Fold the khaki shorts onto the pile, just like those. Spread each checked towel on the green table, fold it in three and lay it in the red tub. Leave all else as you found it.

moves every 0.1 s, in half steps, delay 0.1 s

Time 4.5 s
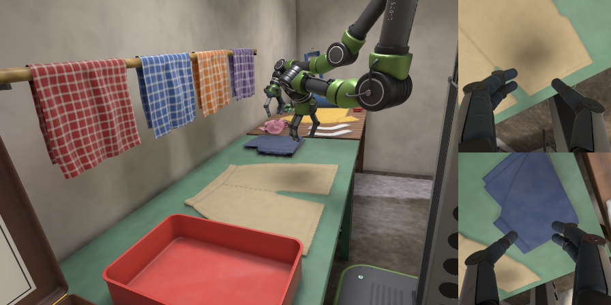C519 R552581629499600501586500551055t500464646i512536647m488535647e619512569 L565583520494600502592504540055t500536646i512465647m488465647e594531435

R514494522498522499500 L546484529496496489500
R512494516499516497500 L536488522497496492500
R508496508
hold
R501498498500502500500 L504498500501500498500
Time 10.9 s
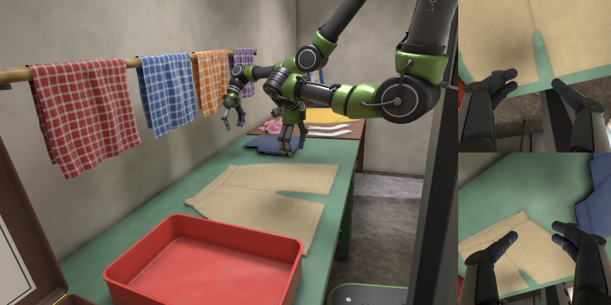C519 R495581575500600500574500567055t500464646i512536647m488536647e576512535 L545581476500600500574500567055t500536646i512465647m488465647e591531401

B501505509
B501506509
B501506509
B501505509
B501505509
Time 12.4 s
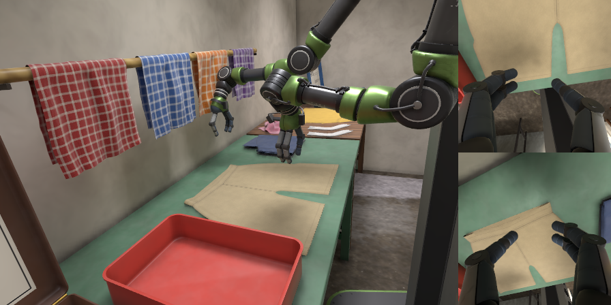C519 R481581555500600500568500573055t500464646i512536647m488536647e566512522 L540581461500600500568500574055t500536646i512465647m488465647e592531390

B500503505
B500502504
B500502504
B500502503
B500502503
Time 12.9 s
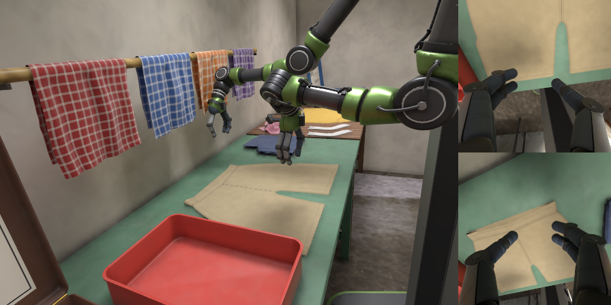C519 R479581551500600500567500575055t500464646i512536647m488536647e564512520 L539581459500600500567500575055t500536646i512465647m488465647e593531389

hold
B501501501
hold
B500501501
B500501503
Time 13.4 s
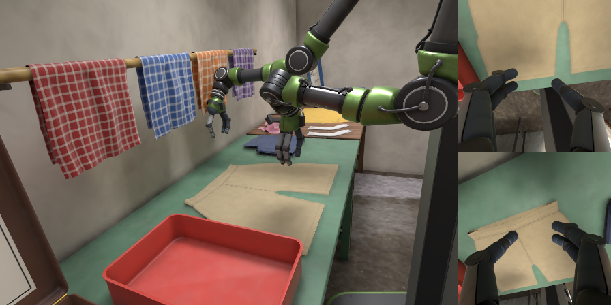C519 R478581550500600500566500575055t500464646i512536647m488536647e564512519 L539581458500600500566500575055t500536646i512465647m488465647e593531388

B500503505
B500504507
B501506510
B501507512
B501509514
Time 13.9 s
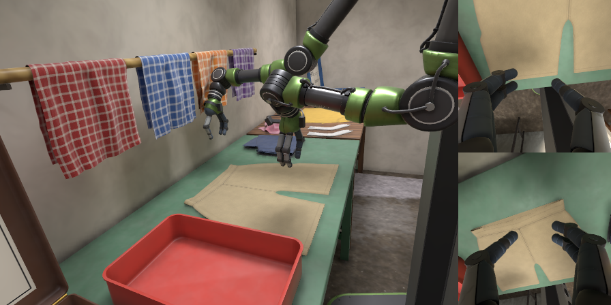C519 R475581543500600500564500577055t500464646i512536647m488536647e561512515 L538581453500600500564500577055t500536646i512465647m488465647e593531384

B501509515
B502510517
B501510517
B501510517
B501510517
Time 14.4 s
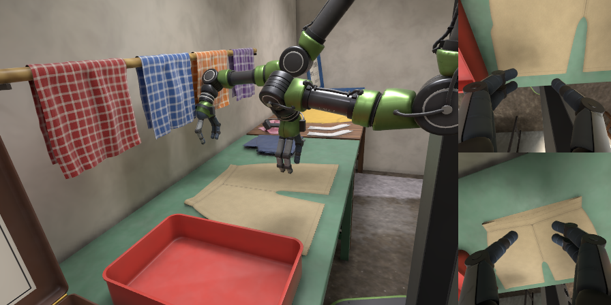C519 R467581529500600500559500580055t500464646i512536647m488536647e555512505 L536581442500600500559500581055t500536646i512465647m488465647e595531377

B501510517
B501509515
R502498496 B501508514
B501507512
B501506510
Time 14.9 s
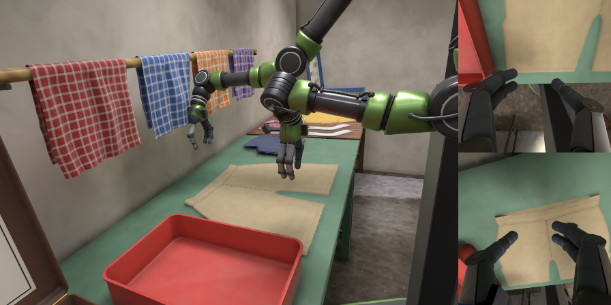C519 R461581515500600500555500584055t500464646i512536647m488536647e550512497 L534581432500600500555500584055t500536646i512465647m488465647e598531371

B501505508
B500503506
B500502503
B500501502
B501503504
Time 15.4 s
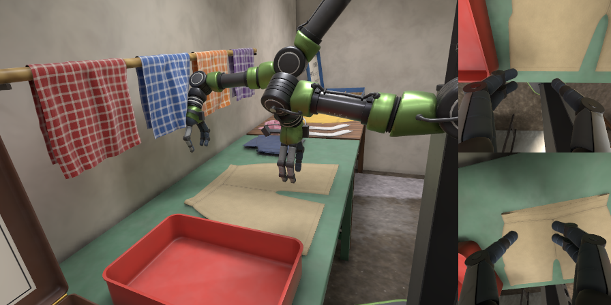C519 R459581510500600500553500585055t500464646i512536647m488536647e548512493 L534581429500600500553500585055t500536646i512465647m488465647e598531369

B501505508
B501507511
B501508514
B501509515
B501510516
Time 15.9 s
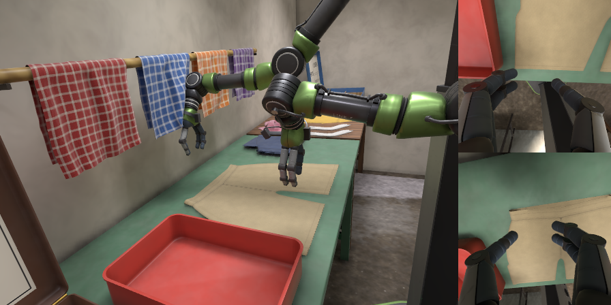C519 R455581499500600500550500587055t500464646i512536647m488536647e545512486 L533581421500600500550500587055t500536646i512465647m488465647e600531364

B501509515
B501508513
B501506510
B500504507
hold
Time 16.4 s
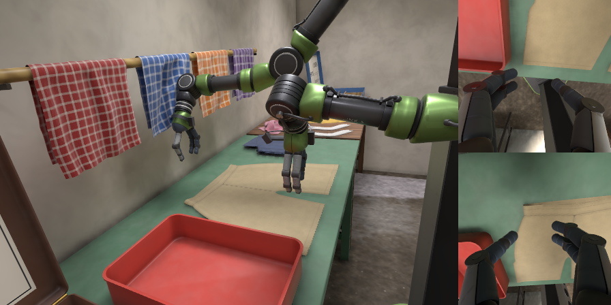C519 R452581488500600500546500589055t500464646i512536647m488536647e542512479 L533581413500600500546500589055t500536646i512465647m488465647e602531359

hold
hold
hold
R501502498 L501502498
R502510496e496510500 L502512496e497514501
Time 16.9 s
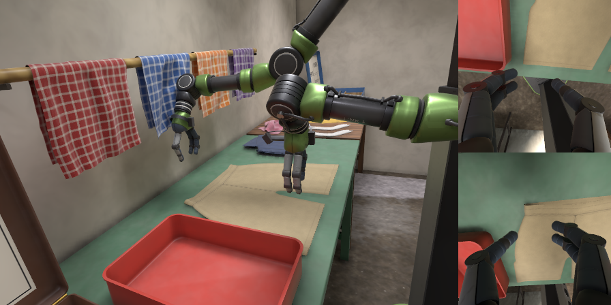C519 R452581488500600500546500589055t500464646i512536647m488536647e542512479 L533581414500600500546500589055t500536646i512465647m488465647e602531359

R502526496e497528501 L502528496e497530501
R503546497e497544501 L503548499e497546501
R503562499e496550500 L503562499e497554501
R503564499e496552500 L503566499e497556501
R503560499e496554500 L503562499e497556501
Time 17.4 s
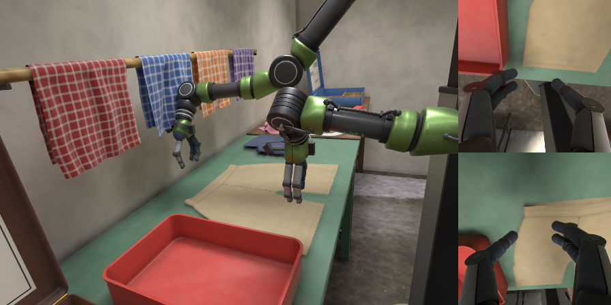C519 R452590488500600500546500589055t500464646i512536647m488536647e542519479 L533590414500600500546500589055t500536646i512465647m488465647e603539359

R503554499e497554501 L503558499e497556501
R503552499e497554501 L503554499e497556501
R503554499e497554501 L503554499e497556501
R503554499e497554501 L503554499e497556501
R503554499e497554501 L501556498e497556501
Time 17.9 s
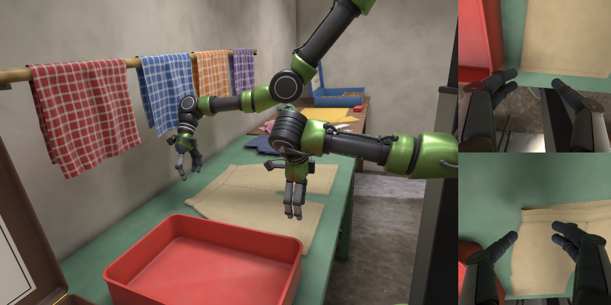C519 R452601488500600500546500589055t500464646i512536647m488536647e542530479 L533601414500600500546500589055t500536646i512465647m488465647e603550359

R503554499e497554501 L501556498e497556501
R502546496e498556499 L501548498e497556501
R502534496e500550500 L503534499e497550501
L503518499
R503506499
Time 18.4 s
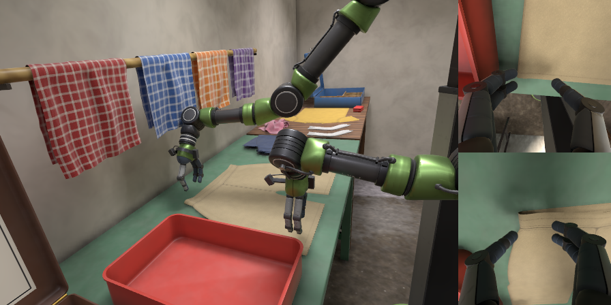C519 R452610488500600500546500589055t500464646i512536647m488536647e542541479 L533610414500600500546500589055t500536646i512465647m488465647e602560359

hold
hold
hold
hold
hold
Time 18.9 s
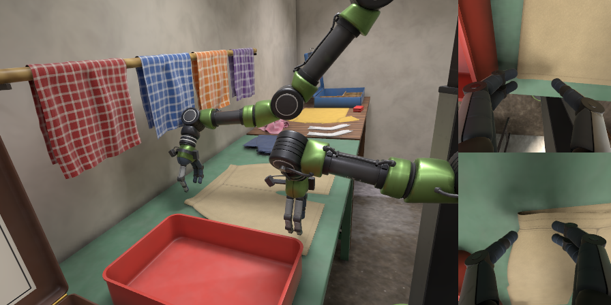C519 R452610488500600500546500589055t500464646i512536647m488536647e542541479 L533610414500600500546500589055t500536646i512465647m488465647e602561359

hold
hold
hold
hold
hold
hold
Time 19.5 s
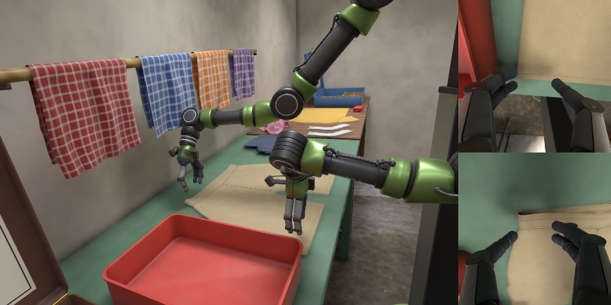C519 R452610488500600500546500589055t500464646i512536647m488536647e542541479 L533611414500600500546500589055t500536646i512465647m488465647e602561359

hold
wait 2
R503506499 L503510497
R503518499 L502520496
R503530499 L502532495
R503536499 L502540495
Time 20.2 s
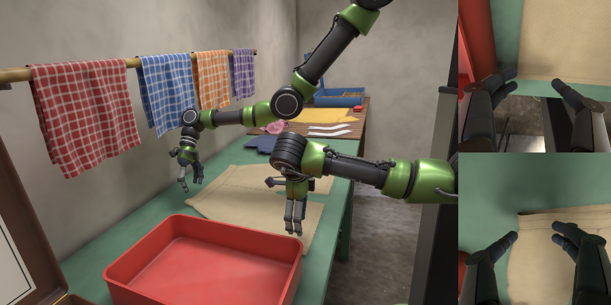C519 R452612488500600500546500589055t500464646i512536647m488536647e541541479 L533612413500600500546500589055t500536646i512465647m488465647e603561359

R504540500 L504544495500502500500
R504540500 L504546495
R504538500502502501500 L503542497
R504534500 L503536497
L502524496
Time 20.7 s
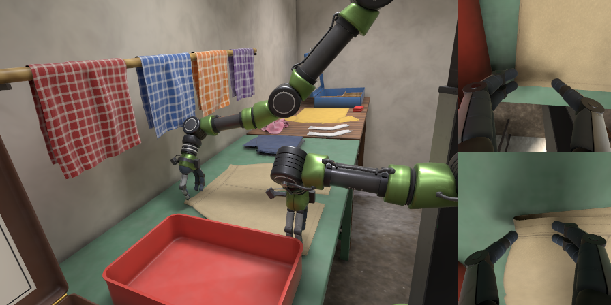C519 R452620488500600500546500589055t500464646i512536647m488536647e540539480 L533621413500600500547500589055t500536646i512465647m488465647e603561359

R503510497
hold
L503500499
R503498499
hold
R503498499
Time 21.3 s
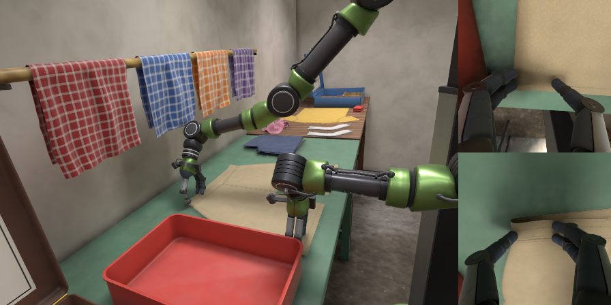C519 R452623488500600500547500588055t500464646i512536647m488536647e539539480 L534623413500600500547500589055t500536646i512465647m488465647e603561359

R503500499 L503500499
R503502499 L503504499
R503504499 L503506499
R503506499 L501506498
R503506499 L501506498
R501506498 L501506498
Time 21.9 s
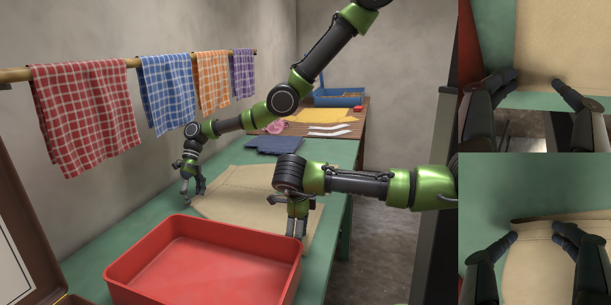C519 R452624488500600500547499588055t500464646i512536647m488536647e539539480 L534624413500600500547500588055t500536646i512465647m488465647e603561359

R501506498 L503506499
R503506497 L503506499
R503506497 L503506499
R503506497 L501506498
L501506498
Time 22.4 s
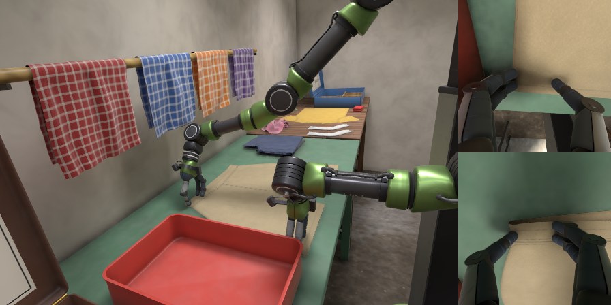C519 R452625488500600501547499588055t500464646i512536647m488536647e538538480 L534625413500600500547500589054t500536645i512464647m488464647e603561359

hold
hold
hold
R504506500t500505500i500495500m500495500 L503504499t500495500i500505500m500505500
R505504502 L504504502
Rt500505500 L505504504i500505500m500505500
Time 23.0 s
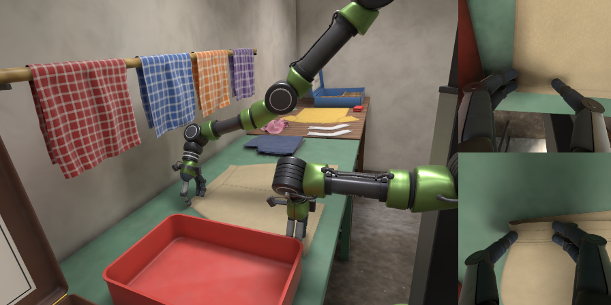C519 R452625488500600501547499588052t500465646i512535647m488535647e537537480 L534625413500600500547500589052t500535645i512466647m488466647e602561359

R507504503t500505500i500495500m500495500 L505504504500500500500t500495500i500505500m500505500
R507504503t500505500i500495500m500495500 L505504504t500495500i500505500m500505500
R507506505t500505500i500495500m500495500 L507504505t500495500i500505500m500505500
R507504505t500505500i500495500m500495500 L507506505t500495500i500505500m500505500
R508504506t500505500i500495500m500495500 L507506505t500495500i500505500m500505500
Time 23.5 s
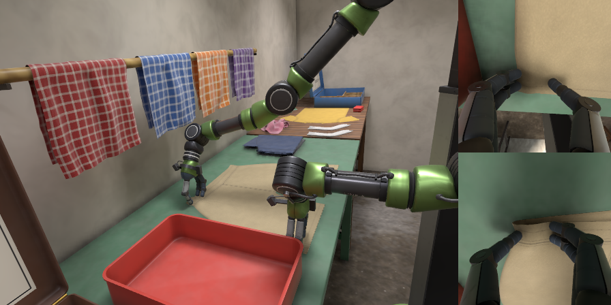C519 R453625489500600501547499588042t500472646i512530647m488530646e538538481 L534625414500600500546500589040t500529645i512472647m488472647e602561359

R508504506t500505500i500495500m500495500 L507504505t500495500i500505500m500505500
R508504506t500506500i500495500m500495500 L507504505t500495500i500505500m500505500
R507504505t500506500i500495500m500495500 L507506505t500495500i500505500m500505500
R507504505t500506500i500495500m500495500 Lt500495500i500505500m500505500
R507504505t500506500i500495500m500495500 L507504503t500496500i500505500m500505500
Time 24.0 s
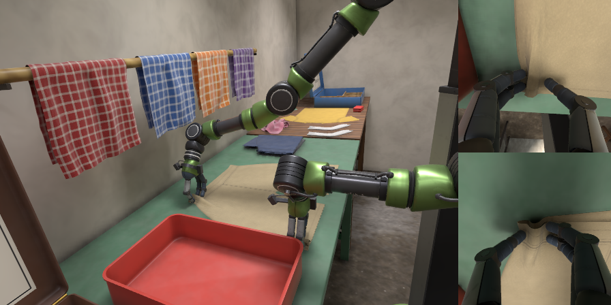C519 R453625491500600501547499589029t500479646i512525647m488525646e538538481 L535625416500600500546500589027t500523645i512479647m488479647e603561360

R508504506t500506500i500495500m500495500 L507504503t500496500i500505500m500505500
R508504506t500506499i500495500m500495500 L507506505t500496500i500505500m500505500
R508504506t500506499i500495500m500495500 L507506505t500496500i500505500m500505500
R507504505t500506500i500495500m500495500 L507506505t500496500i500505500m500505500
R507504505t500505500i500495500m500496500 L507504503t500496500i500505500m500505500
